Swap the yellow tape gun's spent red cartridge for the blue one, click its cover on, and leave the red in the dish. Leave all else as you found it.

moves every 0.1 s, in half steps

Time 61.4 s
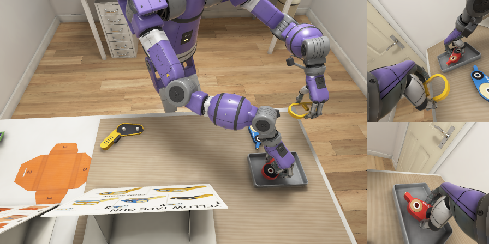C554 R580685330500600500566500425045t515516624i524575625m506578625r490543556e496639382 L612660377500600500474500597053t515489624i524420625m507422626r489457556e611634472

R500526502
R500522500
R500512500
R500504500
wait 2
Rt502528493i499486497m500486496
R500500500t500499500i500499500m500499500
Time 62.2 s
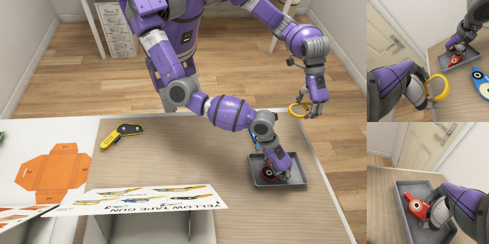C554 R580689330500600500566500425045t515516624i524575625m506578625r490543556e497640383 L612660377500600500474500597053t515489624i524420625m507422626r489457556e611634472

Ri500501500m500501500
Rt500499500i500502500m500502500
Rt500500499i500503500m500502500
Rt500499500i500503500m500503500
Rt500492500i500508500m500508500r500499504
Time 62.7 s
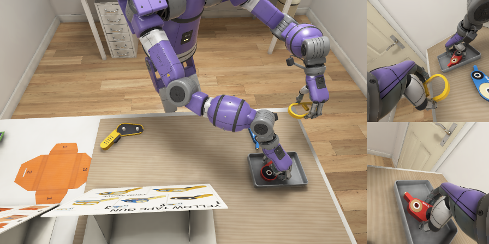C554 R580689330500600500566500425051t515513624i524578625m506581625r490543556e497640383 L612660377500600500474500597053t515489624i524420625m507422626r489457556e611634472

Ri500509500m500509500r500498506
Rt500495500i500506500m500506500r500497507
Rt501500500m500501500r500499505
Rt500502500m500497500r500499504
hold
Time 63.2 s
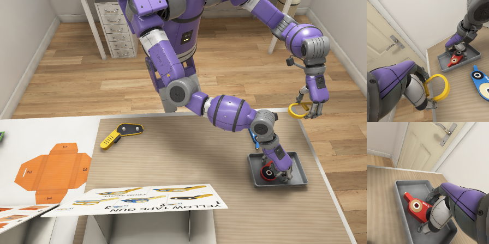C554 R580689330500600500566500425065t515507624i524586625m506588625r490540564e497640383 L612660377500600500474500597053t515489624i524420625m507422626r489457556e611634472

R500494500t500501500
R500484500
R500472500
R500464500e495488487
R499462515500490500500
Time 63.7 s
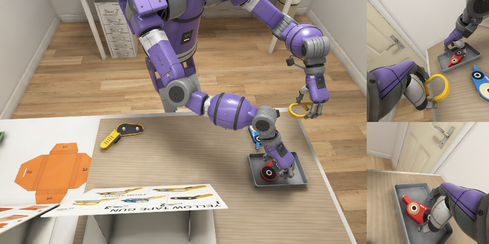C554 R580683330500600500566499425063t515508624i524586625m506586625r490540566e496639382 L612660377500600500474500597053t515489624i524420625m507422626r489457556e611634472

R494462538500476500500
R492474565502462500500
R490490584502448502500
R488502597500440502500
R487504601500440500500
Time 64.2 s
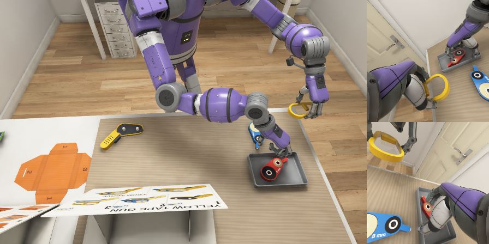C554 R577678348500600499589500455063t515508624i524586625m506586625r490540566e486644381 L612660377500600500474500597053t515489624i524420625m507422626r489457556e611634472

R486506595502442500500
R488506587502446502500
R493504569502458502500
R495502552502468500500
R496502529502482500500
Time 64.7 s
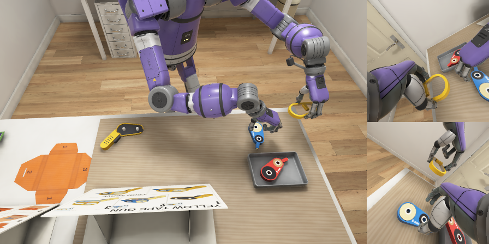C554 R575679369500600499600500497063t515508624i524586625m506586625r490540566e480647382 L612660377500600500474500597053t515489624i524420625m507422626r489457556e611634472

hold
R498500502
R500500500
R500500500500498500500
hold
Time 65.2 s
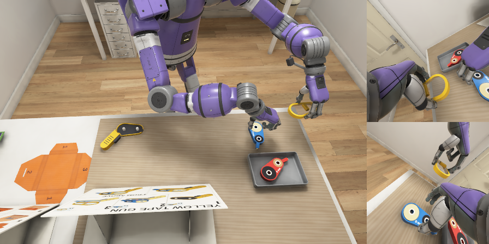C554 R574679371500600500600500500063t515508624i524586625m506586625r490540566e479647382 L612660377500600500474500597053t515489624i524420625m507422626r489457556e611634472

hold
R500516500t500497500i500503500m500504500
R500532500
R500538502500498500500t500497500m500503500
R500536500
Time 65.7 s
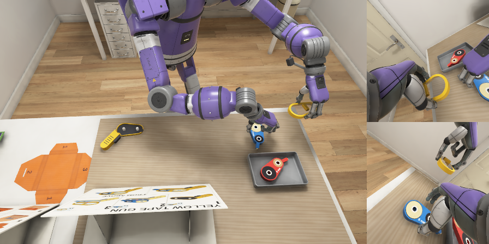C554 R574684371500600500600500501068t515505624i524589625m506589625r490540566e479648383 L612660377500600500474500597053t515489624i524420625m507422626r489457556e611634472

R500534500
R500526500
R500514500
hold
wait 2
Rt500506500i500495500m500495500
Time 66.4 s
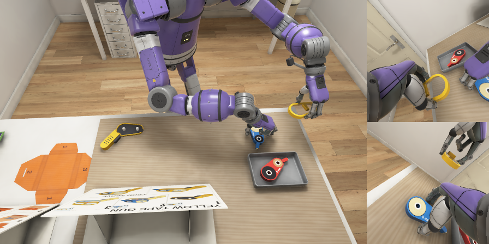C554 R574690371500600500600500501069t515505624i524589625m506589625r490540566e479650385 L612660377500600500474500597053t515489624i524420625m507422626r489457556e611634472

hold
Ri500495500m500495500
Rt500505500i500495500m500495500
Rt500504500i500495500m500495500
Rt500504500i500495500m500495500
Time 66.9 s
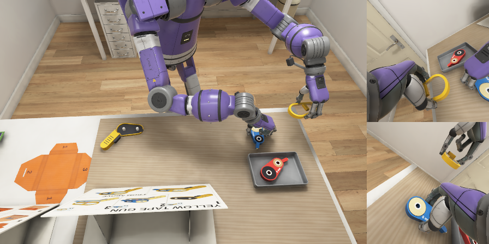C554 R574690371500600500600500501055t515512624i524582625m506582625r490540566e479650385 L612660377500600500474500597053t515489624i524420625m507422626r489457556e611634472

Rt500504500i500495500m500495500
Rt500504500i500495500m500495500
Rt500499500i499500500m500495500
Ri500501500m500495500
Rt501508499i499495499m500496499
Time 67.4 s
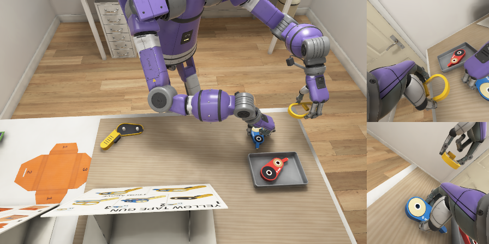C554 R574690371500600500600500501048t515513624i524578626m506576626r490540566e479650385 L612660377500600500474500597053t515489624i524420625m507422626r489457556e611634472

Rt502530494i499485498m500488496r500501498
Rt504547484i498476495m499480492r500500497
Rt505551479i498474493m499477490
R500494502t506551479i498472492m499475490r500500497
R500484500m500474490r500500497
